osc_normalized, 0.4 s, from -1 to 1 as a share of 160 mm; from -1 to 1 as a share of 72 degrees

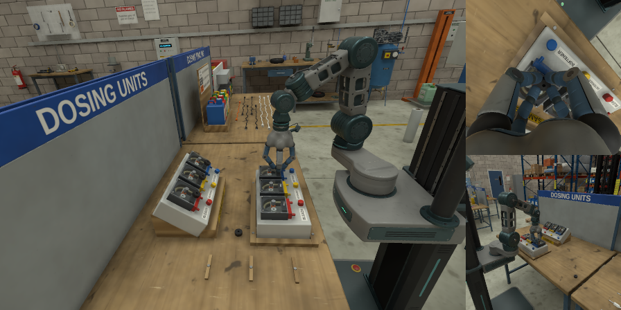R 375 -101 128, 1 0 -100, 8 100 0, 18, tips 0 -16 157, 17 0 157, 0 21 157, -20 0 157. Base. Camera 473 724 612, 9 -88 -46, -100 -8 -5

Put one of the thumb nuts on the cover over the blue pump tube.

[-0.005, 0.006, 0.000, 0.003, 0.005, -0.412, 0.95, 0.000, -0.009, 0.005, 0.009, 0.006, 0.002, -0.006, 0.006, 0.005, -0.003, 0.006, -0.001, 0.000, 0.000, 0.000]
